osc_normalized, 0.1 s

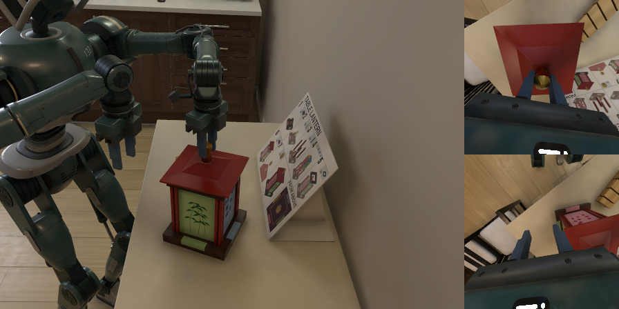R 411 -147 318, -1 1 -100, -13 99 2, 44. L 528 25 285, 0 2 -100, 9 100 2, 28. Base. Camera 981 -742 895, -37 73 -57, 88 48 5

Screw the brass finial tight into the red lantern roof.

[0.000, 0.000, 0.000, 0.000, 0.000, 0.000, 0.20, 0.002, 0.003, 0.000, 0.003, 0.006, -0.078, 0.99, 0.000, 0.000, 0.000]
